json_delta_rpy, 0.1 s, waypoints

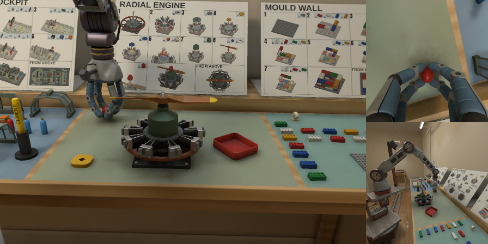R 701 460 29, 0 0 -100, -54 84 0, 6, tips 18 -10 147, 18 11 147, -18 11 146, -18 -11 147. Base. Camera 390 -319 355, 55 74 -40, 81 -59 2

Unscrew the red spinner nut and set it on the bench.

{"arm": {"position": {"x": 0.0, "y": 2.7, "z": -15.0}, "rotation": {"roll": 0.2, "pitch": 0.0, "yaw": 0.0}, "grip": 0.03, "thumb": {"thumb_x": 0.0, "thumb_y": 1.0, "thumb_z": -0.4}, "index": {"index_x": 0.0, "index_y": -1.8, "index_z": -0.8}, "middle": {"middle_x": 0.0, "middle_y": -1.3, "middle_z": 0.6}, "ring": {"ring_x": 0.0, "ring_y": 1.7, "ring_z": -0.8}}, "base": {"forward": 0.1, "left": 0.0, "turn_left": 0.0}}
